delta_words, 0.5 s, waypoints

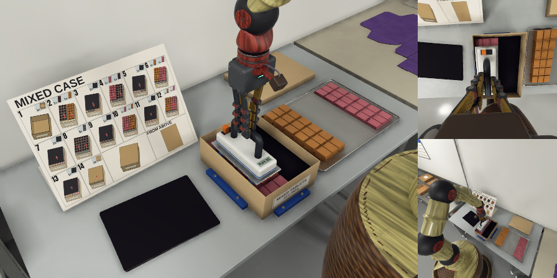R 85 580 655, 0 100 -1, 80 0 60, 17. Base. Camera 778, -1 69 72, 100 1 0

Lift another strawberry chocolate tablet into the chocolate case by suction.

R up 1 tipaway 0 open 16 B500500500
